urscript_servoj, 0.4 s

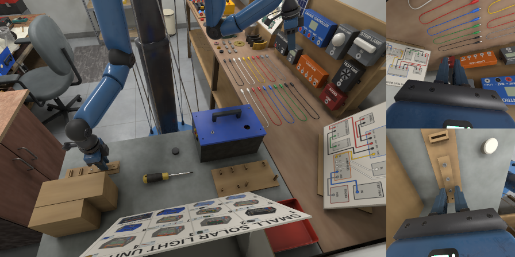R joints 53 -3 84 0 -82 -118, 277 -478 38, 0 0 -100, -91 42 0, 22. L joints 35 -1 131 0 -108 0, 395 434 316, 31 21 -93, -57 82 0, 16. Torso joints 845. Base. Camera 811 -401 726, -53 37 -76, 58 81 -1
servoj([0.9257, -0.0470, 1.4690, -0.0029, -1.4226, -2.0618]) # right
rq_move(196) # right
servoj([0.6070, -0.0112, 2.2850, 0.0028, -1.8889, 0.0043]) # left
rq_move(213) # left
set_torso([0.845])
set_base([0.000, 0.000, 0.0000])

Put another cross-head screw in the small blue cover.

servoj([0.9249, -0.0388, 1.4348, -0.0029, -1.3950, -2.0608]) # right
servoj([0.6079, -0.0112, 2.2850, 0.0033, -1.8888, 0.0038]) # left
set_base([0.000, 0.000, -0.0001])
